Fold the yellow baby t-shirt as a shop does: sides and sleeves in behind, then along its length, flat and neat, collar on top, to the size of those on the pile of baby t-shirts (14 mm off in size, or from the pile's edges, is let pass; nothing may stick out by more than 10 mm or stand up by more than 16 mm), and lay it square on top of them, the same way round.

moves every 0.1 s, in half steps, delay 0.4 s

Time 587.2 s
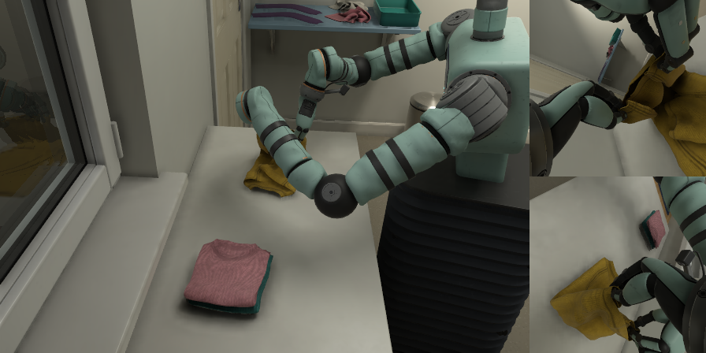C535 R521653511481589543470536412000t512538602i517547605m503545604e567628572 L497653520485593535467528410000t514462602i519451605m504455603e539642432

R493522475512500497500 L493522475510500493500
R497522477510498498500 L495522478509500496500
R498520479508500499500e495490467 L496522480509500496500
R497522484507500497500e493480475 L497520484507502495500
R496520486506500498500e492478477 L496522486505502496500
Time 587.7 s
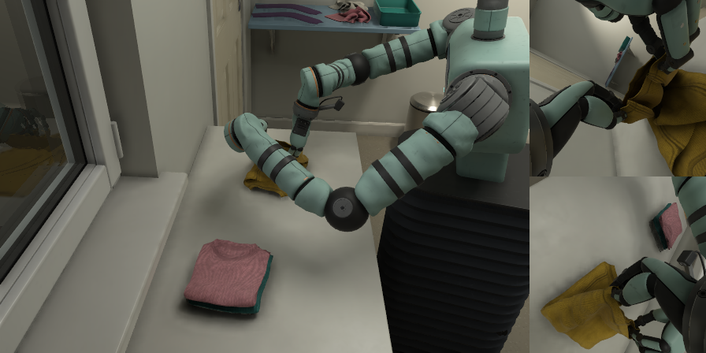C535 R518661502486583555472549418000t512538602i517547605m503545604e565625559 L494661511493589546470542414000t514462602i519451605m504455603e543647428

R499518487504500500500e494482476 L496520486506500498500
R499518487504500500500e498488475 L499518487506500498500
R500514489504500498500e500490474 L500514489506500498500
R500514491504500498500e500492476 L499514492506500499500
R499514494504500498500e499492478 L499514494504500500500
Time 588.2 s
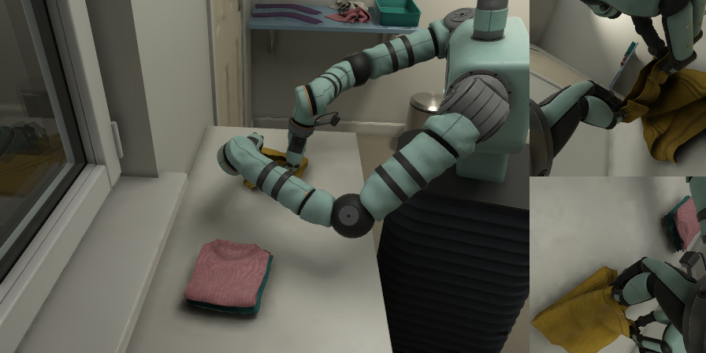C535 R517667497488579560473556422000t512538602i517547605m503545604e563620552 L492667506497585552471549418000t514462602i519451605m504455603e546650428

R499512494e498492481 L501512493502500499500
R502508495502498499500e500494485 L500508496502500499500
R501504497e501494487 L500506496502500499500
R502502499e500496489 L502502499502500499500
Re499498494 L503498501
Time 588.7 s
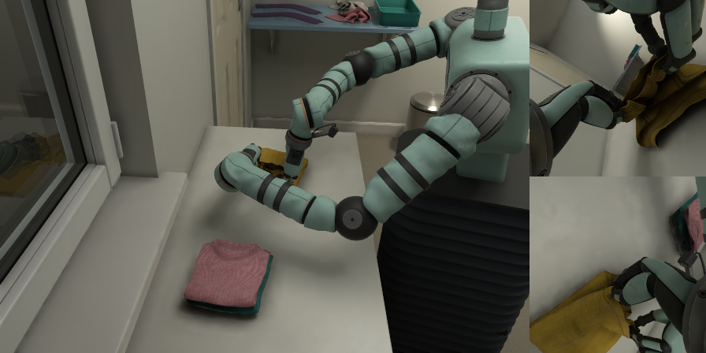C535 R516672495489577563474559424000t512538602i517547605m503545604e563618546 L492672504498583556471553420000t514462602i519451605m504455603e547652429

hold
hold
hold
hold
R505496502
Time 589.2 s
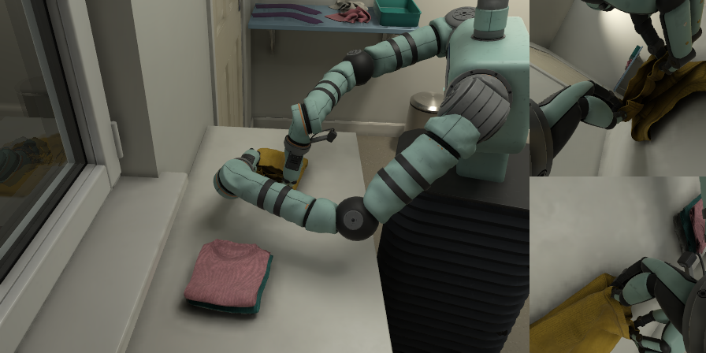C535 R516673494489576564475560424000t512538602i517547605m503545604e563617545 L491673503499582557472555421000t514462602i519451605m504455603e548652429

R506496504 L503496503
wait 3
R502498499 L502498499
R502500499500502500500e499494492 L502500499502500499500
R502502499e498490494 L501504497504500498500
R502502499e498492494 L501506497504500498500
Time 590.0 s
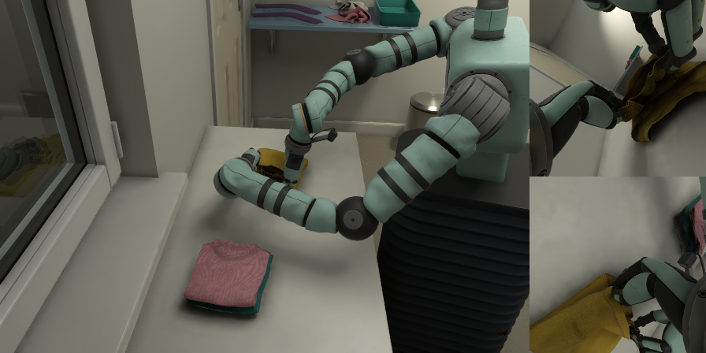C535 R516673494489576564475560424000t512538602i517547605m503545604e563617546 L491673503498582557472555421000t514462602i519451605m504455603e548652429

R504504498497500499500e498494494 L501506497504500500500
R504504498e499494494 L501506497504500500500
R504502498e499492494 L501504497
R504500498498502501500e499494494 L502502499502500499500
Re500498496
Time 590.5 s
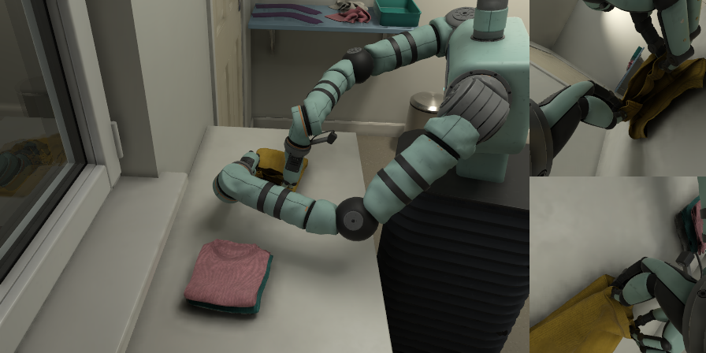C535 R516675493490577563474559424000t512538602i517547605m503545604e563615545 L491675502499580560472558423000t514462602i519451605m504455603e548653430

hold
hold
R499502494 L501500497
R497504488t503509496i500490496m501498499e503496477 L499502494t500492497i498510496m500501500
R500502491498498501500t502499500i501498499m501503500e500490485 L499500494t499502500i498503498m499497501
